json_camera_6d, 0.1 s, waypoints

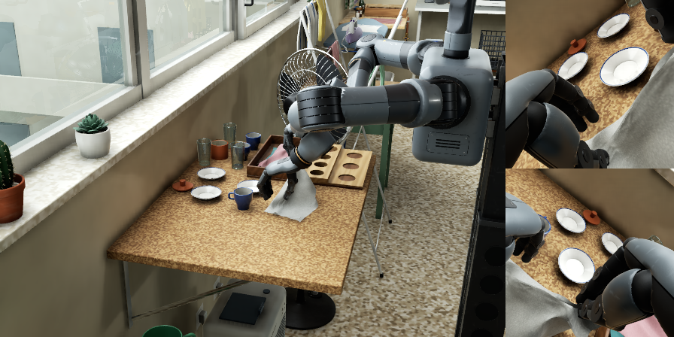R 130 -37 1820, -1 94 33, -97 -8 21, 0, tips 16 41 124, 24 52 125, 6 52 125, -13 48 121. L 72 71 1753, -6 88 47, 94 21 -28, 33, tips 17 -22 123, 26 -71 125, 6 -71 125, -15 -72 121. Base. Camera 794, 0 -92 -39
{"right": {"position": [0.130, -0.037, 1.820], "rotation": [-0.225, 0.317, -0.922, -0.974, -0.084, 0.209], "gripper": 0.000, "thumb": [0.016, 0.041, 0.124], "index": [0.024, 0.052, 0.125], "middle": [0.006, 0.052, 0.125], "ring": [-0.013, 0.048, 0.121]}, "left": {"position": [0.072, 0.071, 1.753], "rotation": [0.347, -0.419, 0.839, 0.936, 0.210, -0.282], "gripper": 0.033, "thumb": [0.017, -0.022, 0.123], "index": [0.026, -0.071, 0.125], "middle": [0.006, -0.071, 0.125], "ring": [-0.015, -0.072, 0.121]}, "base": [0.000, 0.000, 0.000]}

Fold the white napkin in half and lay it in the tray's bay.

{"right": {"position": [0.131, -0.037, 1.820], "rotation": [-0.226, 0.323, -0.919, -0.974, -0.089, 0.208], "gripper": 0.001, "thumb": [0.022, 0.075, 0.106], "index": [0.022, 0.031, 0.116], "middle": [0.006, 0.041, 0.119], "ring": [-0.013, 0.048, 0.121]}, "left": {"position": [0.082, 0.078, 1.750], "rotation": [0.351, -0.411, 0.841, 0.936, 0.190, -0.298], "gripper": 0.033, "thumb": [0.017, -0.023, 0.124], "index": [0.026, -0.071, 0.125], "middle": [0.006, -0.071, 0.125], "ring": [-0.014, -0.073, 0.121]}, "base": [0.000, 0.000, 0.000]}
